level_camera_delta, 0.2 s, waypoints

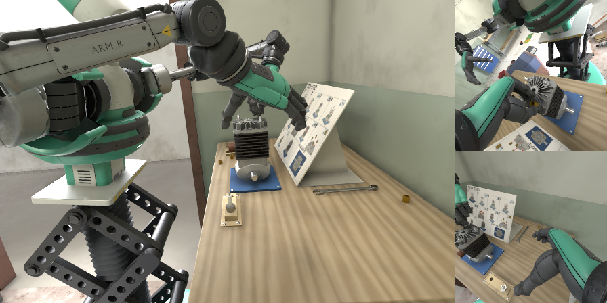R 51 96 474, -7 82 57, 99 0 14, 96, tips 15 -17 120, 21 111 121, 4 111 122, -13 112 119, -28 109 99. L 87 132 808, 0 100 -1, 63 1 77, 6, tips 15 -38 124, 25 -59 126, 6 -58 125, -10 -41 61, -22 -40 56. Base. Camera 347, -3 30 95, 100 9 0

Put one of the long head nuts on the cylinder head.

R499500499500500500500t500500500i500501499m500499501l500500501 L498500498501542500499t499498498i499496499m500495500r500501501l500500500 B500500500
